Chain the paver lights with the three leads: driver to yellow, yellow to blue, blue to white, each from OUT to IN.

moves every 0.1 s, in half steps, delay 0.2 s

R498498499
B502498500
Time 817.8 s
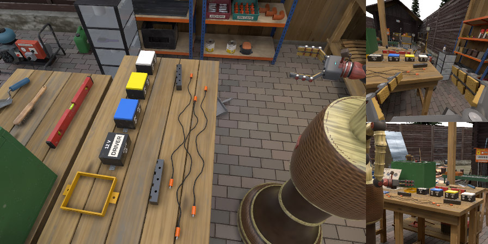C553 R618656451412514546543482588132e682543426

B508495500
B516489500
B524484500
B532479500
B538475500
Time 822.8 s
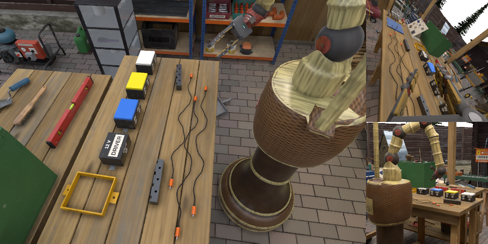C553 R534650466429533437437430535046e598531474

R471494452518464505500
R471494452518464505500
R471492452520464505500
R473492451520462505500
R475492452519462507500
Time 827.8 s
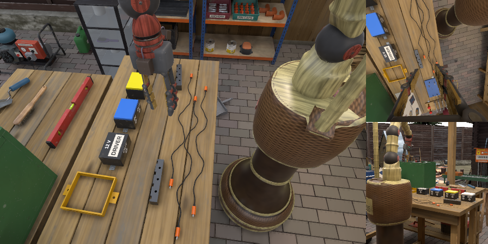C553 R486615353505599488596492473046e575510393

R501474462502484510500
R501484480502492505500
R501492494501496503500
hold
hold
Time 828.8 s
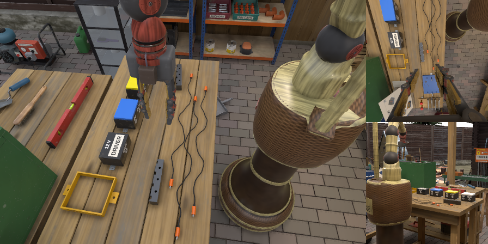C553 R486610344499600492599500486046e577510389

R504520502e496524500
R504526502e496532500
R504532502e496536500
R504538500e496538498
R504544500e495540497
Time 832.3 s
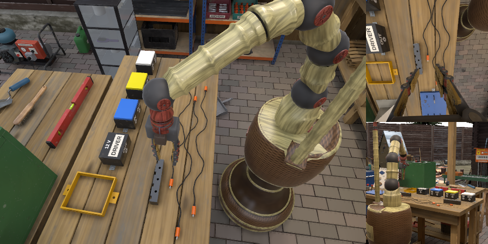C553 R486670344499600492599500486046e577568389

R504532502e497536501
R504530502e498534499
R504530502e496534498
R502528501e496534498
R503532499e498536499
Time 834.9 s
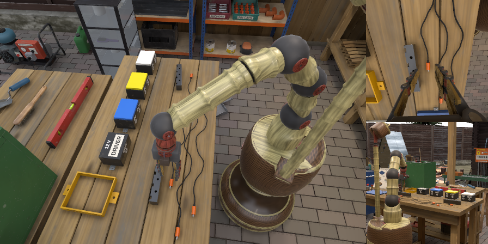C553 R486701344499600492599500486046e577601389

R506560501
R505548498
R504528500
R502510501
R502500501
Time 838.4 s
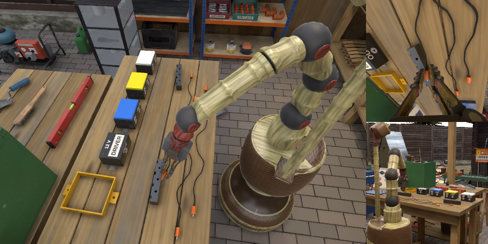C553 R483700346465592480588524458015e594596397

R475448523480520530500
R471458530479520528500
R468474537478524520500
R462488544477528511500
R462500544478532500500
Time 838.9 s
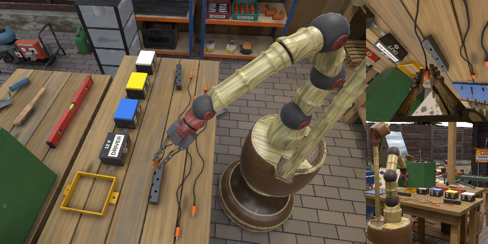C553 R477688352440575473571535439015e607593403

R463502546479534496500
R463504546480534495500
R463506546480534495500
R462506544479534494500
R465508543479534492500
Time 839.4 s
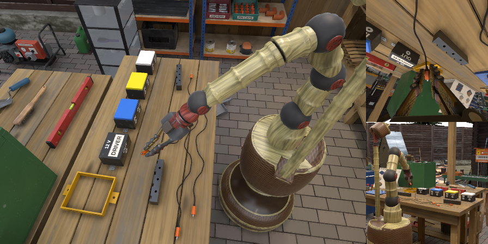C553 R467687362432570477551522417015e603594404

R467520539487530482500
R469532534494526472500
R471542526497522465500
R475544519497520465500
R480546512498518463500
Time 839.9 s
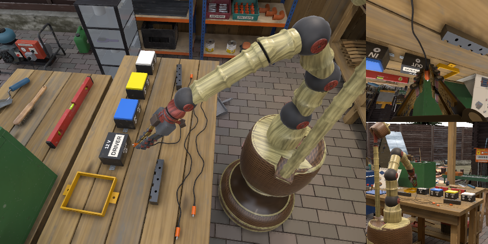C553 R457692372437576485528504404015e592596403

R485544508499520466500
R488540505499520466500
R491536504501522467500
R494528504502522465500
R498524504504522466500
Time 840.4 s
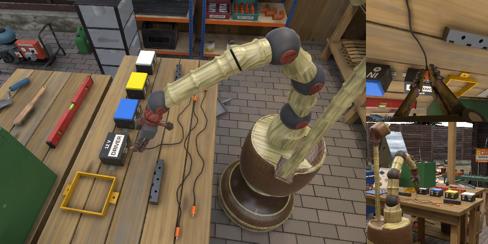C553 R452704375462592493511497401015e573603399

R499514502502520470500
R501510503502518474500
R501506503502516483500
R502504501502512492500
R502502501
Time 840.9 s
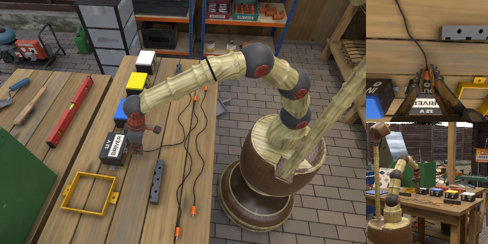C553 R450710375488599500493499400015e556612396

R502500501500502500500
hold
hold
hold
R494496499
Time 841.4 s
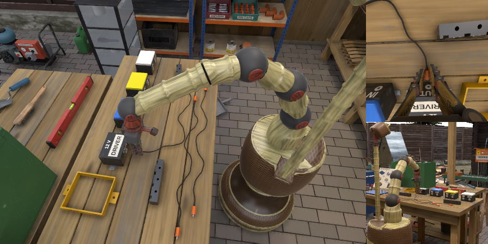C553 R450711375492600501487500401015e553614395

R485496499497502501500
R479496501
R481496502
R486496502
R488496501
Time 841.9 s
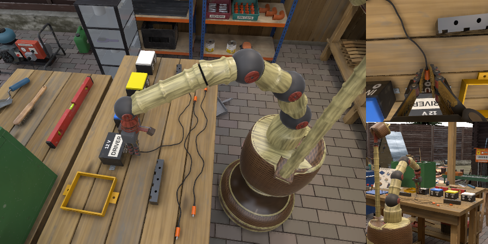C553 R446711375492600500486499401015e550617395

R487496503
R485496504501500503500
R482494504
R479492505
R472492506501500507500
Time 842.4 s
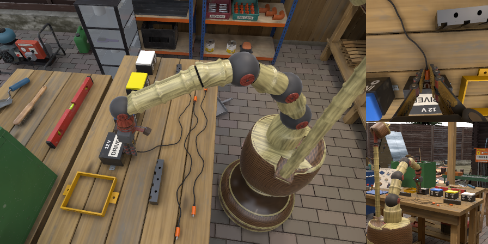C553 R443711376492600500486499401015e548619395

R472490506
R470490505
hold
R478492504
R489494504500500509500
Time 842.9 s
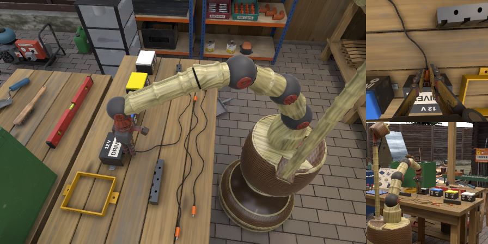C553 R442711376494600501487500401015e544622395

R499496502499502506500
R506498501
R508498502501500503500
hold
hold
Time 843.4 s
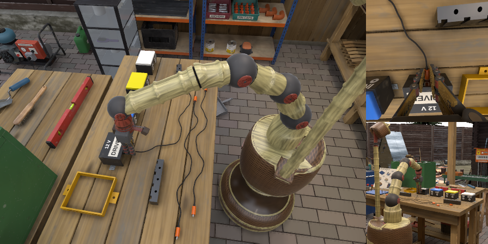C553 R442711376492600500486499401015e546620395

R508498502500502500514
hold
hold
hold
hold
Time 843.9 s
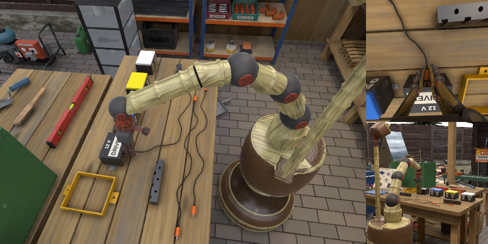C553 R442711376491600500486499401015e547619395

hold
R502496501
hold
R502494501
R505480503500502500500
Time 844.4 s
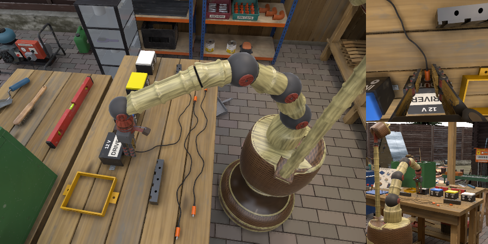C553 R443711376492600500486499401029e547619395

R508460506499504502500
R512436513496512512500
R519424521492520521517
R529424539490524529500
R538440562491524531500
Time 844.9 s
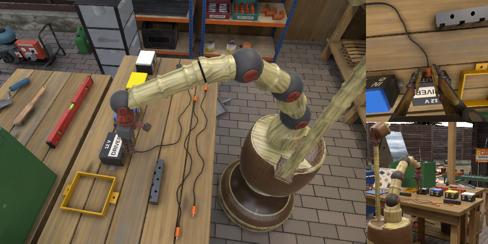C553 R444701378485599499479496402029e555612397

R545466579490522533500
R548484587489522535500
R549494590489522535500
R550496588490522533500
R548496587492522534500
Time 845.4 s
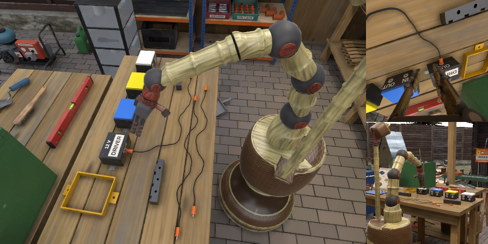C553 R454693397457590495464478410044e582598407

R547496589492522534500
R549496590492526529500
R551496591491530522500
R549498590489534512500
R549498590488538505500
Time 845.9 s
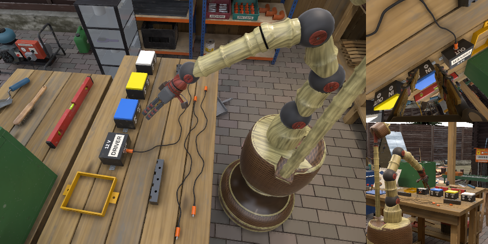C553 R465693417436576499455461420046e599594411

R549498590488540501500
R551500591490542502500
R551498591490542502500
R551500591491542500500
R550498592489538490500
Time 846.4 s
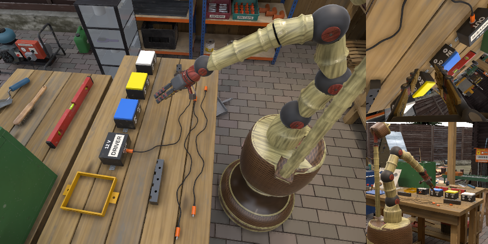C553 R478694441434573514433450446046e611592412

R551500593489534481500
R550500592488530471500
R552502591488526467500
R552500591486526466500
R553502590486526466500
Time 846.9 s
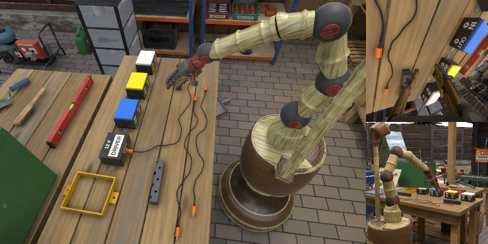C553 R490695464452585522414458471046e610592415

R554504588486526466500
R552508587486524466500
R552512584485526468500
R549516581485526468500
R544516569486524470500
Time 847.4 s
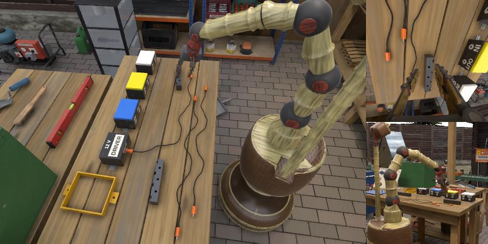C553 R501697484478596518403479492046e601592422

R536514557488522476500
R526510538493518483500
R518506522496512491500
R510502512499508497500
R505498507
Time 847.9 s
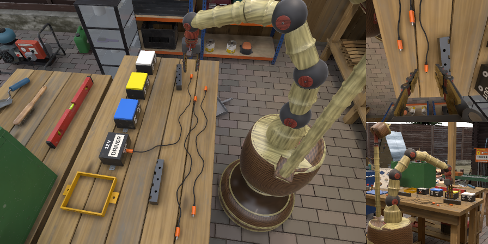C553 R509701498499600509401498512046e590597434

R504498502
R500498500501500498500
R501498498
hold
hold
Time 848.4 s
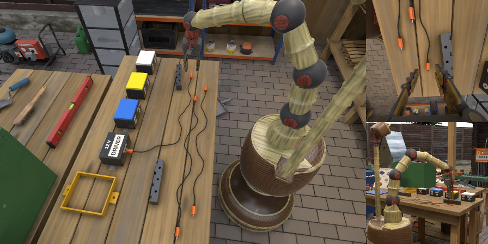C553 R510701500501600509401499515046e589598436

hold
hold
R498496495
hold
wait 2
R500512496500500500483
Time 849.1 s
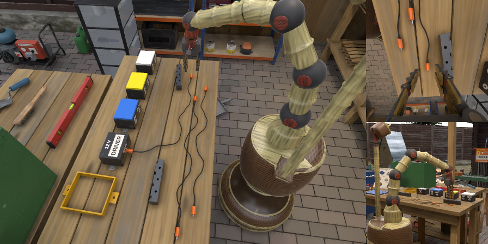C553 R510701500501600509401500515046e588598436

R497530492
R496548491
R496554494
R499550497
R501538498
R501524498
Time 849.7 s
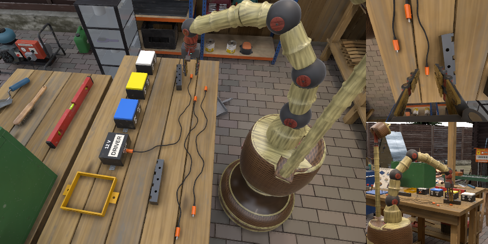C553 R509711499501600508401500515037e585600438

R502514496
R501504498
hold
hold
R501496498500500500471
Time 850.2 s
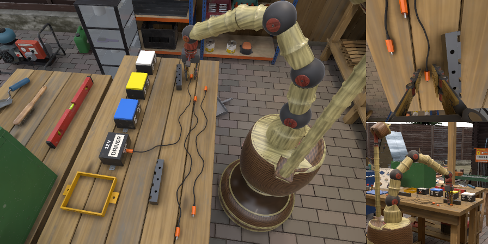C553 R509716499501600509401500515029e584601439

hold
hold
hold
hold
hold
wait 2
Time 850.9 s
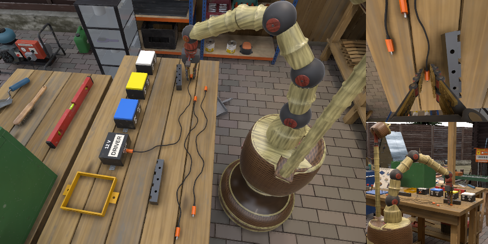C553 R509716499501600508401500515015e584601439

hold
hold
hold
hold
R500498496500500500510
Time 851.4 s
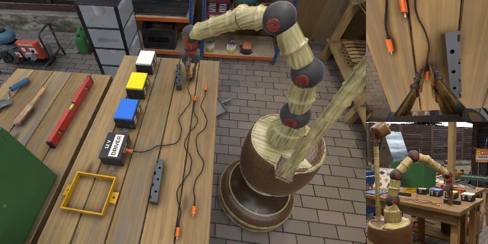C553 R509716499501600508401500515014e584601439

R500498496500500500507
hold
R501496498
hold
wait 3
R501498498
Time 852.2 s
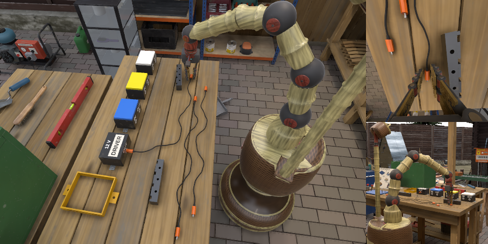C553 R509716499501600508401500515021e584601439

R502498501
R502498501500500500479
hold
R501496498
hold
hold
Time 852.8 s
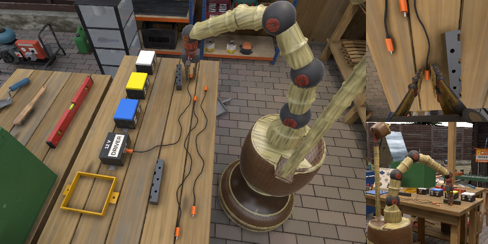C553 R509717500501600508401500515021e584601439

hold
hold
hold
hold
hold
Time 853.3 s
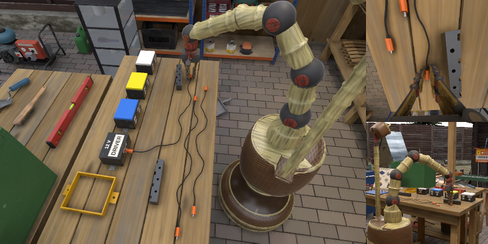C553 R509716500501600508401500515015e584601439

hold
hold
R500488496502498501500
R498480495502496501500
R494468495505488507500
R492460494511482514500
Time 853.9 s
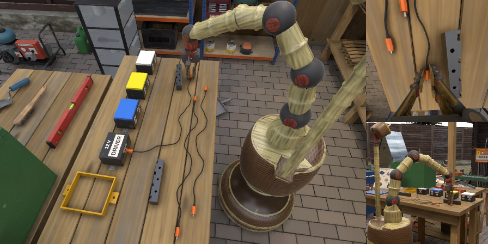C553 R509716500501600509401499514014e584601438

R488446492516478522500
R488438489521476524500
R486432488523476525500
R486432488523476525500
R481430488523478525500
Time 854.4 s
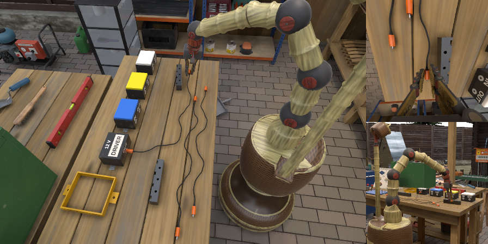C553 R507706498486597518401486499014e594596431

R480430486525478526500
R476432481525478526500
R473434478527478527500
R465442471528480525500
R459452466527480522500
